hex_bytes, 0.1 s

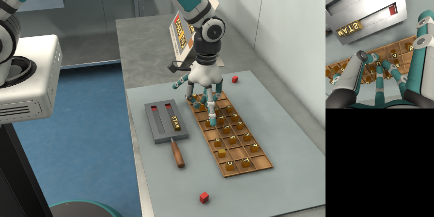R 102 590 780, -4 100 -2, 89 5 46, 16, tips 0 -17 146, 109 -36 132, 9 11 146, -9 13 147, -111 -36 131. Base. Camera 656, -2 61 79, 100 4 0

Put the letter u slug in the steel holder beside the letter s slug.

83C7267DE7FC7FB7E3E9A8008008007F37FF80C800800800800800800800800800800800800
